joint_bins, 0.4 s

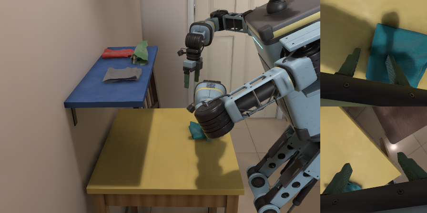R joints 110 61 -96 128 -101 82 -82, 399 -259 141, 6 0 -100, -50 -87 -3, 92. L joints 89 20 -97 116 58 -88 107, 341 36 20, 6 1 -100, 16 -99 0, 53. Torso joints 429. Base. Camera 435 1187 715, 8 -90 -44, -100 -6 -5

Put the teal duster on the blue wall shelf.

128 128 128 128 128 128 128 213 127 129 128 128 126 130 128 122 128 128 128 128
